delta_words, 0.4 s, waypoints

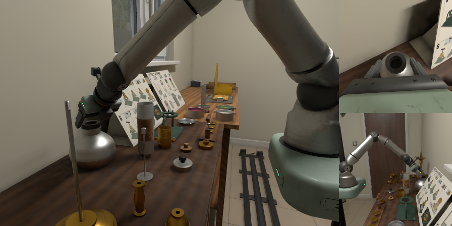R -255 200 648, -53 69 49, 67 0 74, 78. Base. Camera 350, 0 26 97, 100 -1 0

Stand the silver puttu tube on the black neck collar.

R right 29 up 67 away 9 tipnear 6 ccw 1 tipright 7
